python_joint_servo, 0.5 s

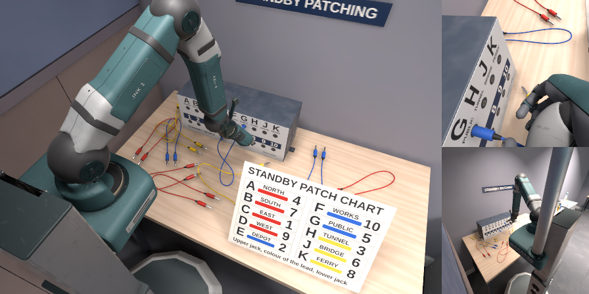R joints 22 51 122 -25 97, 547 -159 166, 68 37 -63, -7 -82 -56, 18, tips 17 24 106, 17 70 108, 6 43 72. Torso joints 792. Base. Camera -154 -431 963, 58 30 -76, 41 -91 -5
arm.servo_j([0.377, 0.888, 2.123, -0.433, 1.696])
arm.gripper.move(0.018)
arm.move_thumb(0.017, 0.024, 0.106)
arm.move_index(0.017, 0.070, 0.108)
arm.move_middle(0.006, 0.043, 0.072)
torso.move(0.792)
base.move(0.000, 0.000, 0.000)

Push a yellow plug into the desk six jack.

arm.servo_j([0.406, 0.829, 2.245, -0.583, 1.044])
arm.move_middle(0.006, 0.044, 0.074)
